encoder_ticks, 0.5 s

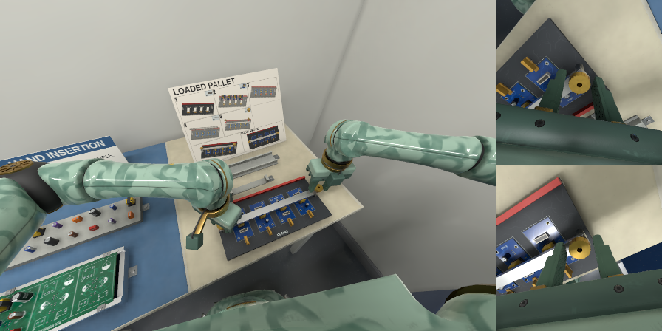R joints 76 65 -83 123 106 -101 93, 396 -287 67, 1 0 -100, -7 -100 0, 36. L joints 82 19 -93 121 108 -111 -83, 331 30 68, 0 0 -100, 65 76 0, 36. Torso joints 310. Base. Head -10 50. Camera 153 -14 522, 63 -11 -77, -17 -98 0
2910,2789,1107,3442,3254,898,3104,36,2979,2267,987,3423,3276,790,1106,36,310,0,0,2048,1933,2618

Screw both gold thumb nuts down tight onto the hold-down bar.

2863,2786,1160,3443,3255,871,2336,36,3054,2258,916,3418,3267,893,1856,36,311,0,0,2048,1934,2617
